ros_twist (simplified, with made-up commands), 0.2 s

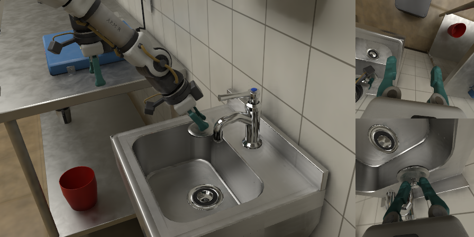R 594 -79 986, 49 -11 -87, 22 97 1, 19. L 391 96 1087, 0 0 -100, 0 100 0, 72. Camera 313 -758 1457, 26 81 -53, 93 -36 -8

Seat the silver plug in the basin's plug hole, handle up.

right_twist: {linear: {x: -0.080, y: -0.100, z: -0.090}, angular: {x: -0.01, y: 0.00, z: -0.67}}
right_gripper: {position: 0.009}
left_twist: {linear: {x: 0.000, y: 0.000, z: 0.000}, angular: {x: 0.00, y: 0.00, z: 0.00}}
left_gripper: {position: 0.072}
